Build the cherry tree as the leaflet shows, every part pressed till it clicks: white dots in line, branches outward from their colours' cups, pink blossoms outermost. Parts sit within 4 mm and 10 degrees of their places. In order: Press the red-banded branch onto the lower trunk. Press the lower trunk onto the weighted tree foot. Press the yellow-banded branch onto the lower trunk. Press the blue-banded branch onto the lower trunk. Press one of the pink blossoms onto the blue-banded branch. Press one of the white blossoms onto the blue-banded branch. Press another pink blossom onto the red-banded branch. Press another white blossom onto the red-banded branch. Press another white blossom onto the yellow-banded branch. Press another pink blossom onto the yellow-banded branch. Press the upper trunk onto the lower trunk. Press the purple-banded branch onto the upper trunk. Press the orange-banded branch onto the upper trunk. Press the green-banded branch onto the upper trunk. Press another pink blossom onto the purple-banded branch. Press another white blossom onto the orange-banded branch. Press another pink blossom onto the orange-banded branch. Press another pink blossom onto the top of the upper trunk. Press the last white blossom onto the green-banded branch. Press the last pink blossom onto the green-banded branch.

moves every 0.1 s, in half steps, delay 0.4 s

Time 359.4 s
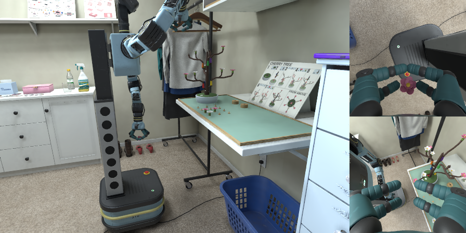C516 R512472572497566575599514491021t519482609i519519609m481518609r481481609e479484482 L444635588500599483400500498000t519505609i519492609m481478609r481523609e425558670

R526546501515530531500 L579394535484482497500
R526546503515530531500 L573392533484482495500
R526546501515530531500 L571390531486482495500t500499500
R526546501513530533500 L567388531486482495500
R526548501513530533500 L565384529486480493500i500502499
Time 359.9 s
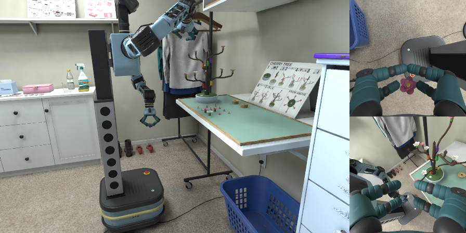C516 R519484572500556583586542472021t519482609i519519609m481518609r481481609e472489479 L464612597505595468401499483000t519506608i519492608m481478609r481523609e430553684

R526548501515530533500 L561382529486480493500e523478527
R526546503515530531500 L559382529486480493500e527478523
R524544503513528529500 L555380526486480491500t500499499e529478519
R522540503511526526500 L553380526486480491500
R516534501509522522500 L551378528488480491500
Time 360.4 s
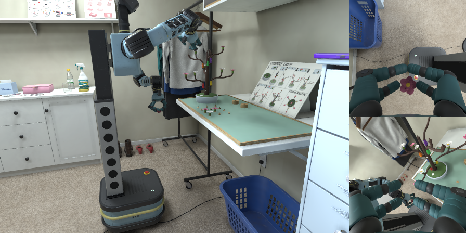C516 R526494572506548588565565460021t519482609i519519609m481518609r481481609e467491477 L479588603513590460405500469000t519506609i519492608m481478609r481523609e433549691

R512526501507518516500 L551378528488480491500
R504514500504510510500 L549378528486478489500
L547376528486478489500
R498500502 L545376528487478487500
L545376530487478487500
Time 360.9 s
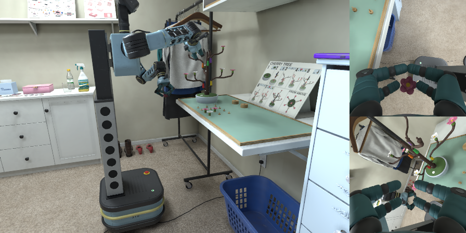C516 R531502573513542590543579457021t519482609i519519609m481518609r481481609e464492477 L491562609525585454410502455000t519506608i519493608m481478609r481523609e440544694

L543376532487476487500
L543376532487476487500
L543376534487476485500
L544378536485476485500
L546380540483474483500
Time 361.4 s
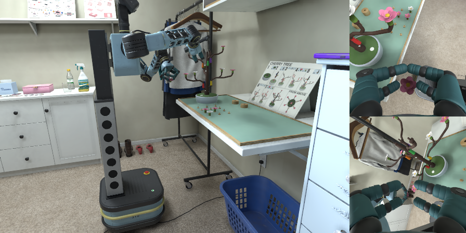C516 R531503573514542590541580456021t519482609i519519609m481518609r481481609e464492477 L502535615540578451419504441000t519506608i519493608m481478609r481523609e449539694

L550384542483474483500
L560390545483472483500
L568398547483472483500
L576414547483472483500e524464505
L578434545483476483500
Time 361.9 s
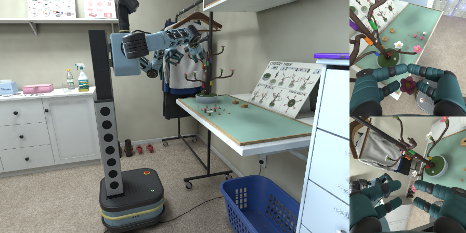C516 R531503573514542590541580456021t519482609i519519609m481518609r481481609e464492477 L512509623556567452432504427000t519506608i519493608m481478609r481523609e460531693

L564468537487482485500
L545496526490488490500
L521508515
L508508506498496496500
hold
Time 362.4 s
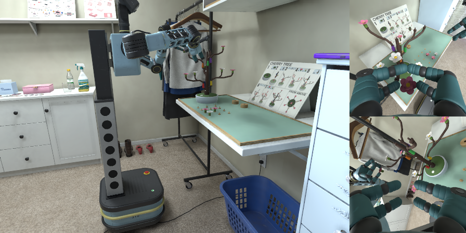C516 R531503573514542590541580456021t519482609i519519609m481518609r481481609e464492477 L527493631570556456446502416000t519506608i519493608m481478609r481523609e465524693

hold
hold
hold
hold
L496498504
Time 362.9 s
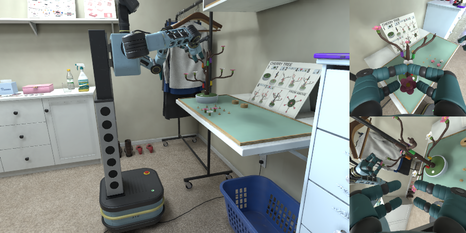C516 R531503573514542590541580456021t519482609i519519609m481518609r481481609e464492477 L532493633574552457449501414000t519506608i519493608m481478609r481523609e463526693

L494496504
hold
L496498502
hold
hold
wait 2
